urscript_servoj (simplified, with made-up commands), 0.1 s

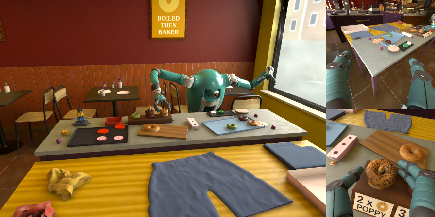R joints 107 124 -97 101 -43 22 -135, 544 -555 954, 81 15 -56, 25 -96 11, 79, tips 0 -49 145, 12 47 146, -12 47 147. L joints -11 60 82 118 -51 75 -120, 341 435 1089, 72 -61 -32, -64 -77 1, 126, tips 0 75 145, 12 -74 147, -12 -74 147. Torso joints 370. Base. Camera 2092 -844 1514, -93 17 -33, 18 98 0
right: servoj([1.8680, 2.1709, -1.6932, 1.7567, -0.7447, 0.3794, -2.3546])
right: rq_move(96)
right: set_thumb([0.000, -0.049, 0.145])
right: set_index([0.012, 0.047, 0.146])
right: set_middle([-0.012, 0.047, 0.147])
left: servoj([-0.1942, 1.0414, 1.4330, 2.0613, -0.8832, 1.3103, -2.0979])
left: rq_move(0)
left: set_thumb([0.000, 0.075, 0.145])
left: set_index([0.012, -0.074, 0.147])
left: set_middle([-0.012, -0.074, 0.147])
set_torso([0.370])
set_base([0.000, 0.000, 0.0000])

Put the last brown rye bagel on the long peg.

right: servoj([1.8264, 2.1854, -1.5919, 1.7660, -0.8087, 0.4238, -2.2605])
right: rq_move(95)
right: set_middle([-0.012, 0.048, 0.147])
